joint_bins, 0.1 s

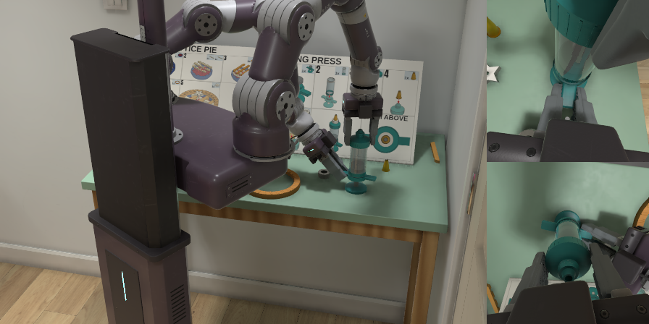R joints -4 26 32 90 0 32 138, 454 -165 950, -1 0 -100, -72 70 1, 55. L joints -29 58 20 95 -44 -37 7, 437 -125 841, 25 -62 -74, -93 -37 0, 17. Torso joints 767. Base. Camera -810 -999 1679, 62 63 -47, 70 -71 -2

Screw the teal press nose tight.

128 128 128 128 128 127 138 140 128 128 128 128 128 128 128 1 128 128 128 128
